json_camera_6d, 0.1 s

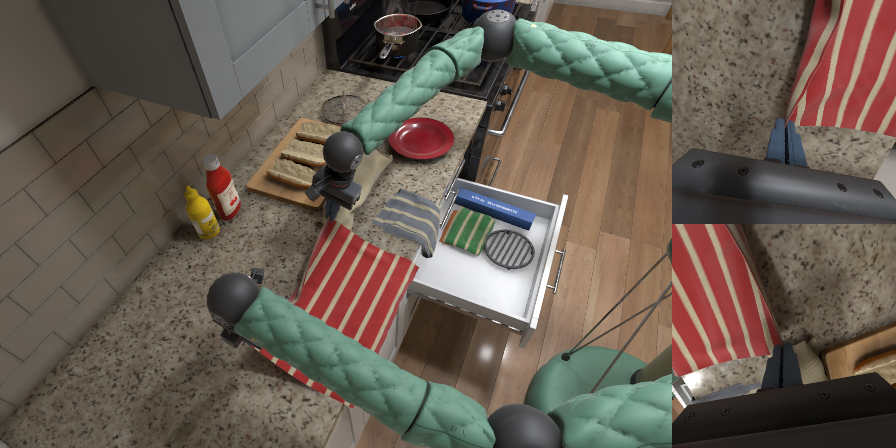R -12 -24 1102, -13 64 76, -86 -46 23, 2. L -182 237 903, -5 53 84, 87 44 -23, 2. Base. Camera 1366, -8 -64 -76
{"right": {"position": [-0.012, -0.024, 1.102], "rotation": [-0.497, 0.621, -0.607, -0.858, -0.457, 0.235], "gripper": 0.002}, "left": {"position": [-0.182, 0.237, 0.903], "rotation": [0.495, -0.720, 0.486, 0.867, 0.443, -0.227], "gripper": 0.002}, "base": [0.000, 0.000, 0.000]}

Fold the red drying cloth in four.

{"right": {"position": [-0.020, -0.025, 1.105], "rotation": [-0.497, 0.621, -0.607, -0.859, -0.451, 0.243], "gripper": 0.000}, "left": {"position": [-0.190, 0.236, 0.905], "rotation": [0.494, -0.718, 0.491, 0.869, 0.434, -0.239], "gripper": 0.000}, "base": [0.000, 0.000, 0.000]}
